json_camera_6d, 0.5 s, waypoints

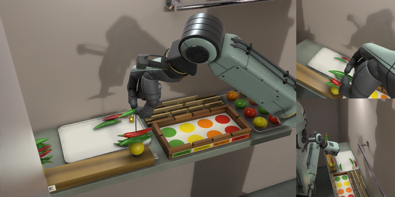R -27 33 714, -25 87 44, -38 -50 78, 1, tips 22 42 128, 24 70 131, 8 54 76, -13 51 68. Camera 1296, 1 -82 -57
{"arm": {"position": [-0.027, 0.033, 0.714], "rotation": [-0.893, -0.028, -0.449, -0.377, -0.499, 0.781], "gripper": 0.001, "thumb": [0.022, 0.042, 0.128], "index": [0.024, 0.070, 0.131], "middle": [0.008, 0.054, 0.076], "ring": [-0.013, 0.051, 0.068]}}

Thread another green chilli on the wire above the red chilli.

{"arm": {"position": [-0.028, 0.074, 0.742], "rotation": [-0.893, -0.029, -0.450, -0.377, -0.499, 0.780], "gripper": 0.000, "thumb": [0.023, 0.048, 0.126], "index": [0.025, 0.065, 0.128], "middle": [0.008, 0.054, 0.076], "ring": [-0.013, 0.052, 0.068]}}
